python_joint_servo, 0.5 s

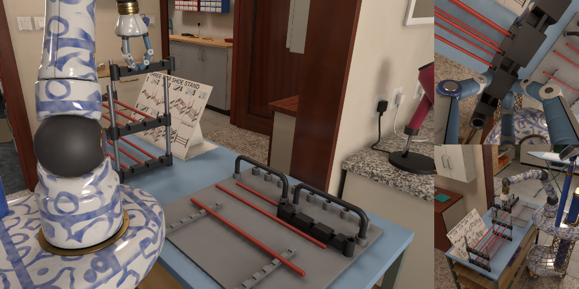R joints -57 22 -9 76 0 78 137, 396 376 1179, 9 2 -100, 1 -100 -1, 20, tips 0 -29 147, 9 8 144, -10 8 143. Torso joints 580. Base. Camera -104 -541 1366, 62 68 -40, 75 -67 2
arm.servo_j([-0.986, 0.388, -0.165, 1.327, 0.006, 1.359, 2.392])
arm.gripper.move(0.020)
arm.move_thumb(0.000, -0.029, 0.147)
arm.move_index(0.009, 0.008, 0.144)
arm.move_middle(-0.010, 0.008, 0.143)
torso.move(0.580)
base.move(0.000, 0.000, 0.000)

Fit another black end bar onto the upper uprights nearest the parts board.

arm.servo_j([-1.012, 0.407, -0.157, 1.307, 0.009, 1.363, 2.436])
arm.gripper.move(0.005)
arm.move_thumb(0.000, -0.006, 0.137)
arm.move_index(0.011, -0.005, 0.141)
arm.move_middle(-0.012, -0.006, 0.141)
